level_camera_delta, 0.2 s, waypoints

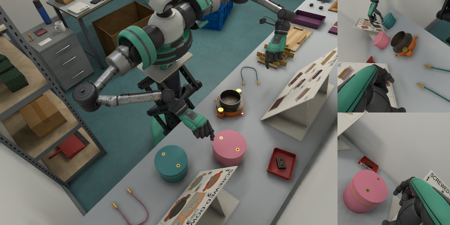R 40 784 496, 20 94 -26, 75 -32 -58, 41, tips 15 8 124, 15 85 126, 6 44 74, -10 40 66, -21 39 59. L 421 790 910, 11 99 -9, 60 0 80, 41, tips 15 -8 125, 15 -85 125, 7 -43 74, -10 -40 66, -22 -39 60. Base. Camera 1778, -10 77 62, 99 13 0

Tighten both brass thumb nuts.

R500500500500500500501t500500500i500500499m500500500r500500500l500500500 L512498507497479500501t500500499i500499500m500499500r500500500l500500500 B500500500
